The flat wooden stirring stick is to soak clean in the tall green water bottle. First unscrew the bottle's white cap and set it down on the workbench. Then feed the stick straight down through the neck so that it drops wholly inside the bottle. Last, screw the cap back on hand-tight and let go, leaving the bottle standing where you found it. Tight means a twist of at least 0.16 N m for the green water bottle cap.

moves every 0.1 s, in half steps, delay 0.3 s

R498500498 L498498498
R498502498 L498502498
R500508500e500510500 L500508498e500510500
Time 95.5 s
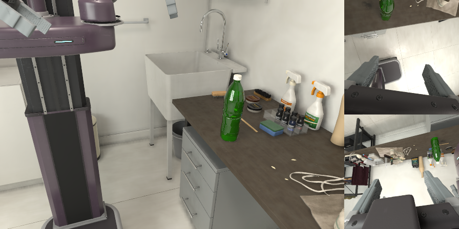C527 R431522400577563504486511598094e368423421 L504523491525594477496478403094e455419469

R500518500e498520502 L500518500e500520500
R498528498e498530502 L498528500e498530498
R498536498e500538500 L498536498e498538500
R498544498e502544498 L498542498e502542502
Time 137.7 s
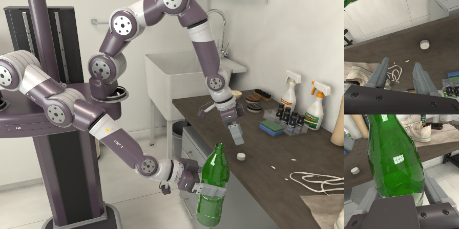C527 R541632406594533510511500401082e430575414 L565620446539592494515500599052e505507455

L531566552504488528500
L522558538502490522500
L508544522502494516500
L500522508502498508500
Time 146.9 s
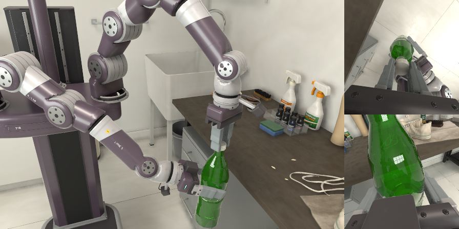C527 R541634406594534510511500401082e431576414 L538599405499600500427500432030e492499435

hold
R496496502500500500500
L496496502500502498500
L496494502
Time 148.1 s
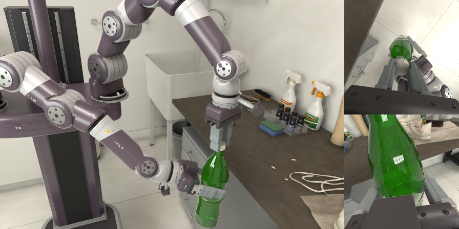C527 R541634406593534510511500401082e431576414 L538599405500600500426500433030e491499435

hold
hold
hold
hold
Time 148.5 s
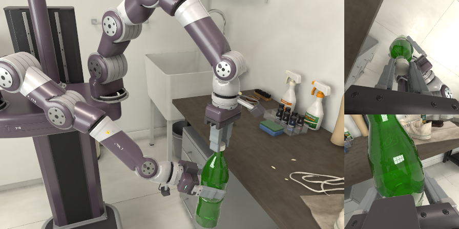C527 R541635406593534510511500401082e431576414 L538600405500600500426500433030e491499435

hold
L496494502500500502500
L496492502500498504500
L500494504
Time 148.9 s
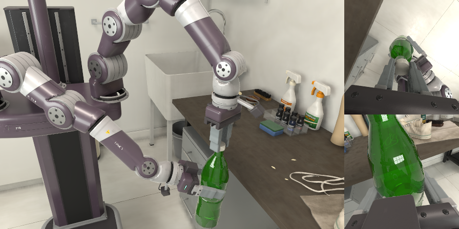C527 R541635406593534510511500401082e431576414 L538600405500600500426500433030e491499435

L500498506
L498502506
L498506504
L498508502
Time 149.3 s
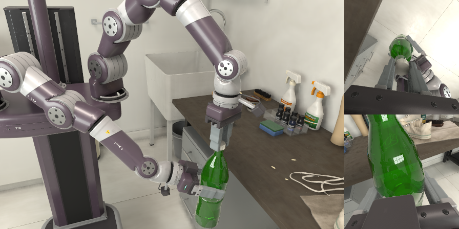C527 R541635406593534510511500401082e431576414 L538599405498600500427499432030e492499435

L496508502
L496508502
L498508502
L498510500
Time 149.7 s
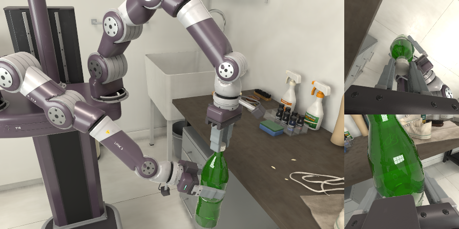C527 R541635406593534510511500401082e431576414 L538601405498600500427499432030e493500435

R496496502 L498496502
hold
hold
hold
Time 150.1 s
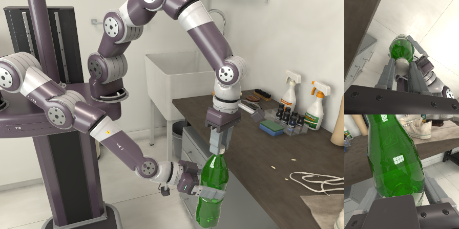C527 R541635406593535510511500401082e431576414 L538603405497600500427498432030e494501435

R496496500500500500500
hold
L498496500500502498500
L498496500500524498500
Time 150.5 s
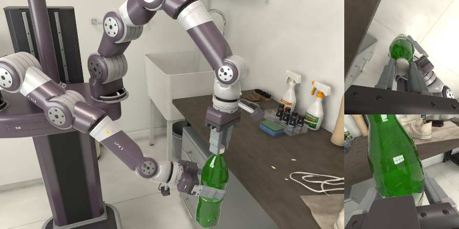C527 R541635406593534510511500401082e431576414 L538602406498600500427498432030e493501435

R496496502 L498498502500552498500
L500498502498578498500
L500498502498598498500
L498496502498606498500
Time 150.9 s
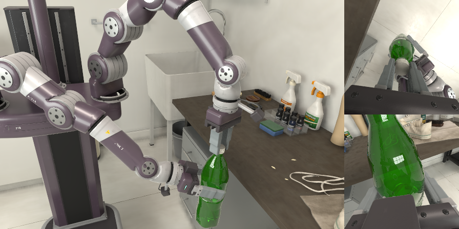C527 R541635406593534510511500401082e431576414 L538603405497600500422498438030e493501435

L498498502498606498500
L498498502498608498500
L500498502498608498500
L500496502498608496500
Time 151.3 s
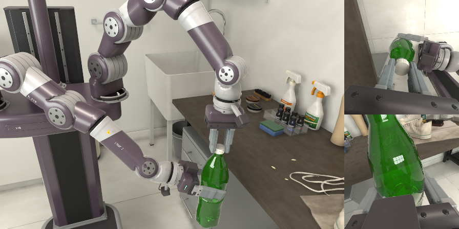C527 R541635406593534510511500401082e431576414 L538603405497600500400497502030e493501435

L498496502498608496500
L498498500500608498500
L498498500500608498500
L500498500498608498500
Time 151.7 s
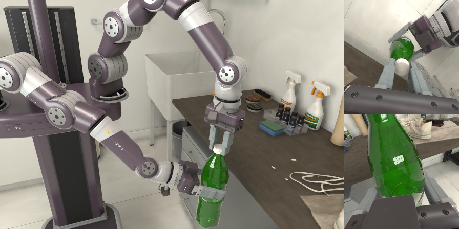C527 R541635406593534510511500401082e431576414 L538603406497600500433498574030e494501435

L498498502498608498500
L498496502498606498500
L498496502498606498500
L498498502498608498500
